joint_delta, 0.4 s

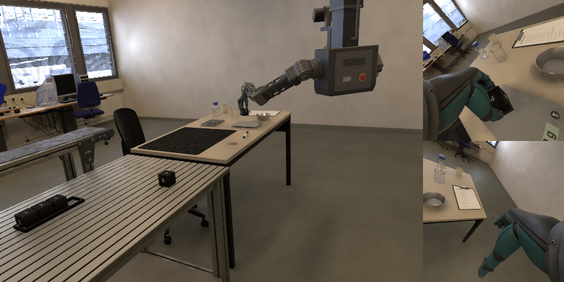R joints 59 40 -37 106 45 -98 39, 595 -225 1109, 0 0 -100, 100 0 0, 96, tips 15 -12 123, 21 106 124, 4 106 125, -13 107 122. L joints 50 35 -39 66 35 -63 27, 721 359 890, 0 -1 -100, -98 -18 0, 44, tips 15 -16 124, 24 -75 125, 6 -75 126, -10 -43 56. Torso joints 348. Base. Camera -1591 1279 1376, 93 -25 -28, -28 -96 -8

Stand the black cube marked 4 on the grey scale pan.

L468476495440483575492485t502470493i499515497m499514495r500500500 B500500500
